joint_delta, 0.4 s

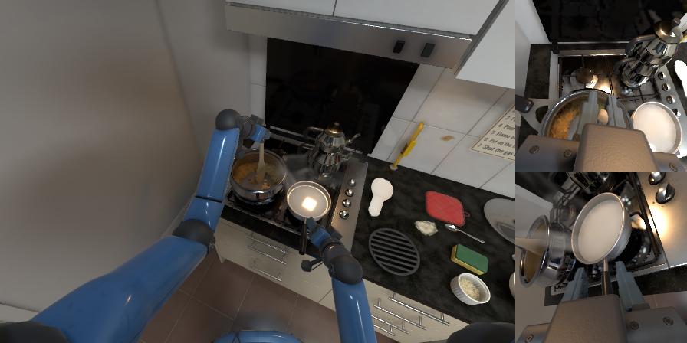R joints -1 -25 125 6 -45 37, 463 -197 201, 82 8 -57, -32 -76 -56, 42. L joints -14 39 80 19 -75 -23, 742 -26 367, 57 -47 -67, -64 -77 0, 14. Torso joints 839. Base. Head 0 50. Camera 107 0 911, 64 0 -77, 0 -100 0

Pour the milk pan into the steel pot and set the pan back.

R500500500499500501500 L530525453523511466487 B500500500 E501500
